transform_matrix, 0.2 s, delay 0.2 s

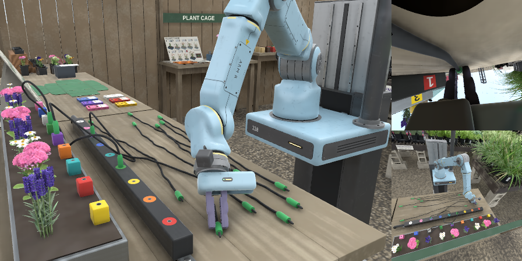R 596 354 14, 31 63 -71, -90 44 0, 10. Base. Camera 886 799 352, -47 -83 -30, -87 49 0
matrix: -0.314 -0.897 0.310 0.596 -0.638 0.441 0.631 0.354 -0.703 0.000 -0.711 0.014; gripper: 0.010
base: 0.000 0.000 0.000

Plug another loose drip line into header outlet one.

matrix: -0.323 -0.896 0.303 0.590 -0.642 0.443 0.625 0.363 -0.695 0.007 -0.719 0.042; gripper: 0.000
